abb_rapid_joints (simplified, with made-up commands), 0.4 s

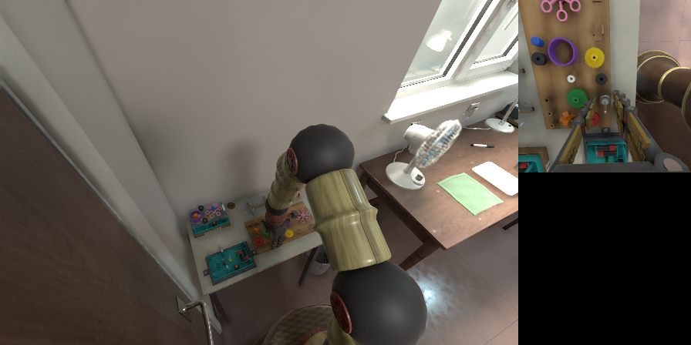R joints -5 18 42 102 -1 18 -98, 482 37 47, -1 0 -100, -97 -24 1, 35. Torso joints 267. Camera 57 179 977, 66 -12 -74, -17 -99 0
MoveAbsJ [-4.7,18.0,41.7,102.4,-0.5,17.9,-98.4], v10, fine, tool0;
g_MoveTo 35.0;
Set_torso [267.3];

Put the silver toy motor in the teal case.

MoveAbsJ [-4.8,18.3,41.9,102.3,-0.7,17.6,-98.2], v10, fine, tool0;
g_MoveTo 10.0;
